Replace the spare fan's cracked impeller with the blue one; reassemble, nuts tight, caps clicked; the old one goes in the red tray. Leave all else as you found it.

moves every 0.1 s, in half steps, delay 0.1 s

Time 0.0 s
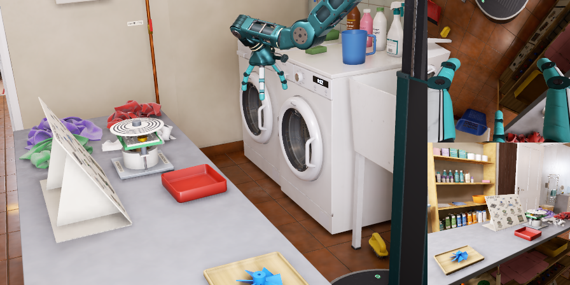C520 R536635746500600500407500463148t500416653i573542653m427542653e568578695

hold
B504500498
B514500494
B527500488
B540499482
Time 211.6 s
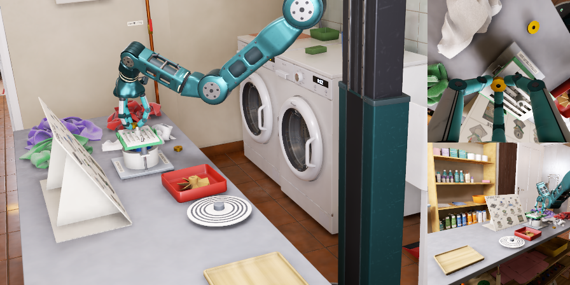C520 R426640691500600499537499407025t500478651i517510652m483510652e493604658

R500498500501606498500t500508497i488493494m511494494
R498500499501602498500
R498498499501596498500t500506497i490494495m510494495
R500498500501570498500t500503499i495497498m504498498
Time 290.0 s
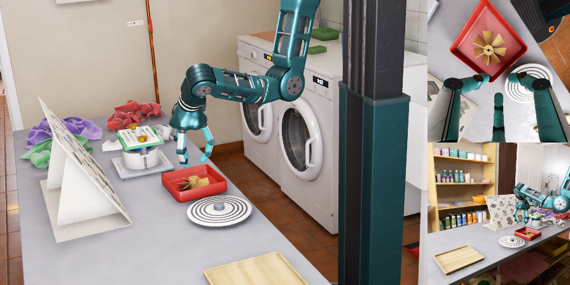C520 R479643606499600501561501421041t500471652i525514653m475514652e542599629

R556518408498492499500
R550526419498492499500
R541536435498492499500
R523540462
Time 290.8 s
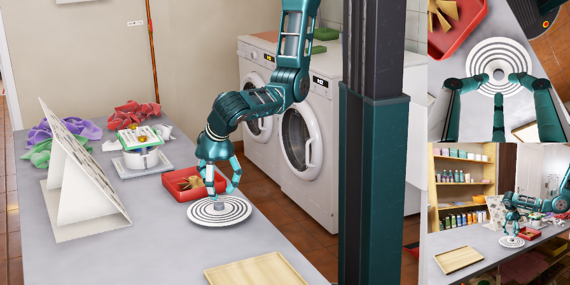C520 R492654584500600501567501426041t500471652i525514653m475514652e544598623

R500506500
hold
R500500500
hold
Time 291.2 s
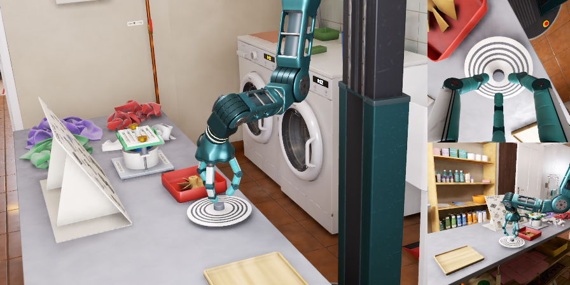C520 R492655584500600501567500426041t500471652i525514653m475514652e544598623

hold
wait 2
R500508500
R500518503
R500528503
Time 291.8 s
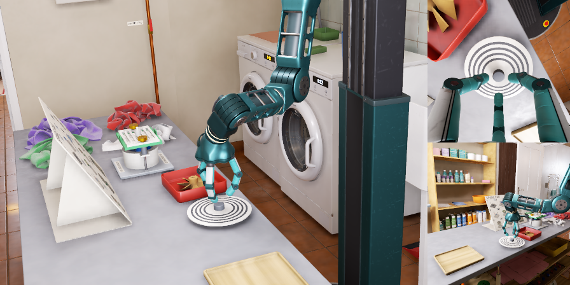C520 R492656584500600501567500426041t500471652i525514653m475514652e544598623

R499534502t500502500i497498500m502499500
R500528500t500508500i492496500m507496500
R500518500t500511500i489494500m510494500
R500508500t500511500i493496500m510494500
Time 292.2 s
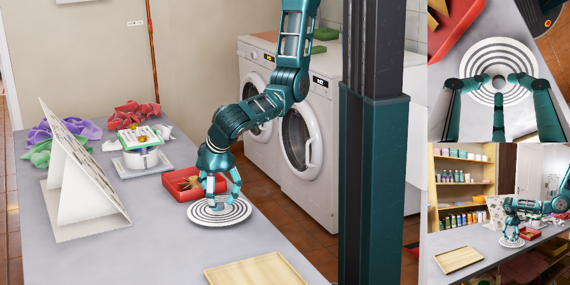C520 R492663585500600501567500426033t500475652i521512653m478512653e544598623

Rt500504500i495497499m505497500
Rt500503499i494496497m505497498
Rt500511494i483490490m515491491
Rt500515492i479488487m520489487
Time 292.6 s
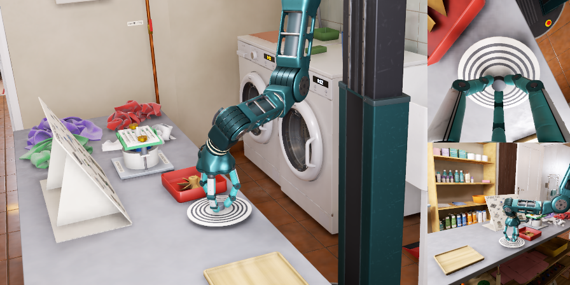C520 R492663585500600501567500426023t500480653i517510653m483510653e544598623

Ri480488488m519489488
hold
hold
Ri481489489
R500496500
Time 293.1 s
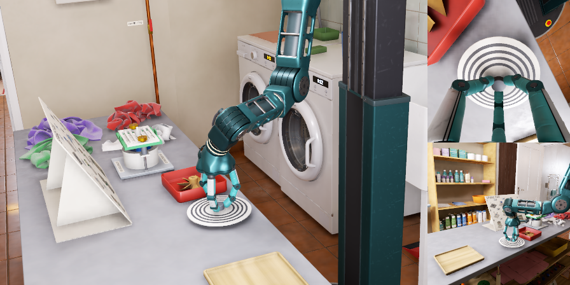C520 R492663585500600501567500426021t500481652i516509652m484509652e544598623

R500484500
R496468505
R487452521500504500500
R475442537500510500500t500514493i480488488m520489488
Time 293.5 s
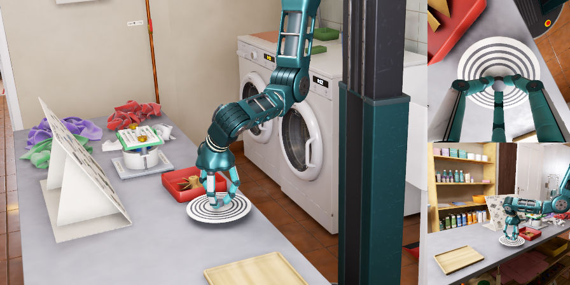C520 R491658585500600500567500425021t500481652i516509652m484509652e544598624

R459446559500516500500t500517492i477487486m522487486
R446456577500520500500t500519490i475485484m525486484
R442462587500520500500i474485483m526485483
R439464588500520500500
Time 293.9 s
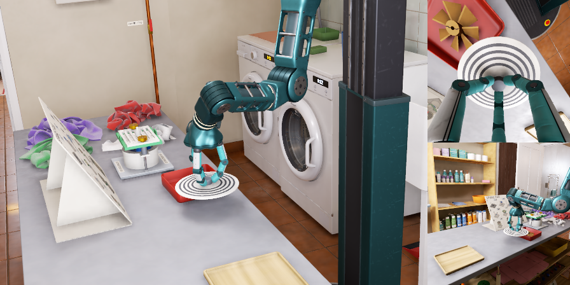C520 R482648600500600500557500418021t500482652i516509652m484509652e541599628

R440464586502522501500
R440464586502522501500
R442464587503522500500
R440462586503522500500
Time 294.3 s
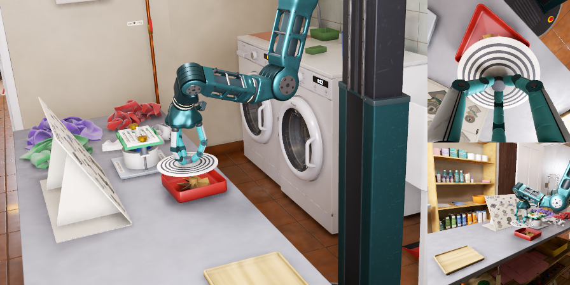C520 R469640619500600500543500410021t500482652i516509652m484509652e533597630

R440464586502522501500
R439464588502520501500
R441466589500520500500
R441468589500522500500
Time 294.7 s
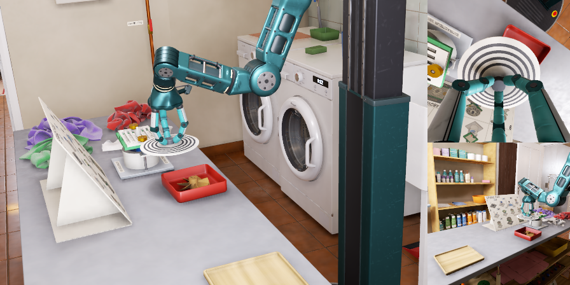C520 R456632638500600500528500404021t500482652i516509652m484509652e521593634

R439470588502522501500
R439470588502522501500
R439470588502522501500
R440474586502522501500
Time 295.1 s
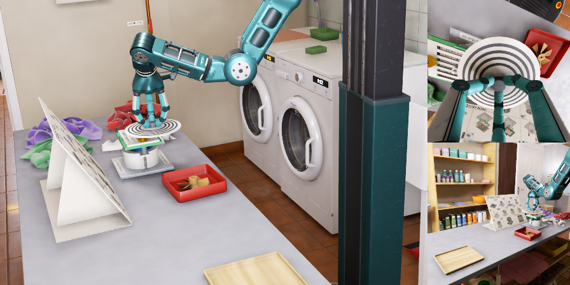C520 R443626658501600500511500401021t500482652i516509652m484509652e506584642

R447484579502520501500
R456496565502516501500
R474514541502510501500
R488528519
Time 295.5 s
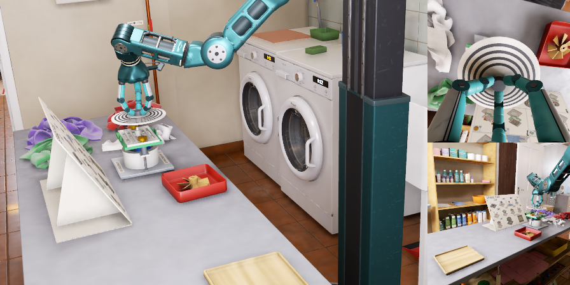C520 R432623674501600500497500400021t500482652i516509652m484509652e496575648

R496524505
R498512499
R498506499
R500506500
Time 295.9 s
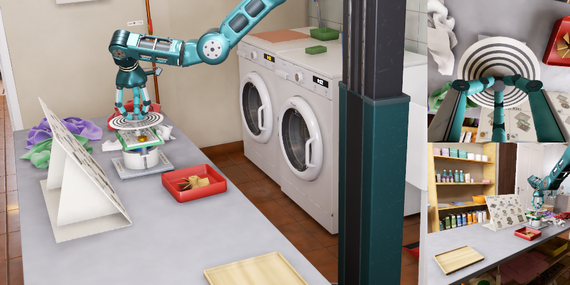C520 R431628675500600500497500400021t500482652i516509652m484509652e496574649

hold
hold
hold
hold
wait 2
